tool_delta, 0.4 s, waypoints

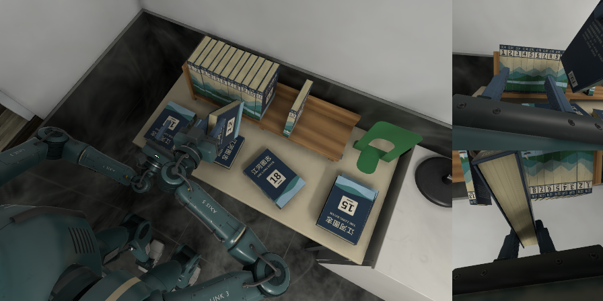R -73 642 351, 44 29 85, -90 12 42, 28. L -213 769 394, 55 -25 80, 84 14 -53, 62. Base. Camera 1695, -6 92 38, 100 7 0

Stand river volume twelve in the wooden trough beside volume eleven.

R466576513501510535473 L544523441500531506500 B500500500
